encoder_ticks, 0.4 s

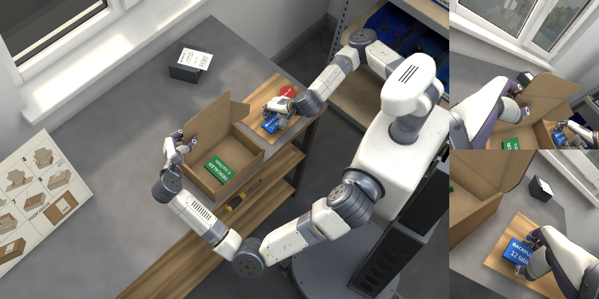R joints 61 35 -86 124 26 -93 95, 462 -76 831, 0 5 -100, 99 -14 0, 45, tips 16 17 124, 21 77 125, 4 77 125, -13 77 121, -28 74 109. L joints 33 37 -9 83 103 -70 18, 598 219 994, -21 -92 -34, -98 22 0, 5, tips 15 -39 123, 21 -59 125, 4 -59 124, -12 -63 121, -28 -58 109. Torso joints 659. Base. Camera 8 929 2538, 27 -41 -87, -82 -57 1
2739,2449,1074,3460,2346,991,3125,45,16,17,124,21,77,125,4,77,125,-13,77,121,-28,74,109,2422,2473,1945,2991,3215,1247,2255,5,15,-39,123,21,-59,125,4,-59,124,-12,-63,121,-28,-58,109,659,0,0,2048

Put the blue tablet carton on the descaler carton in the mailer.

2804,2430,1123,3508,2438,924,3109,30,16,34,121,21,66,123,4,71,124,-13,74,121,-28,73,109,2423,2473,1945,2992,3215,1247,2257,0,15,-48,120,21,-52,122,4,-56,123,-12,-63,121,-27,-56,109,658,0,0,2048
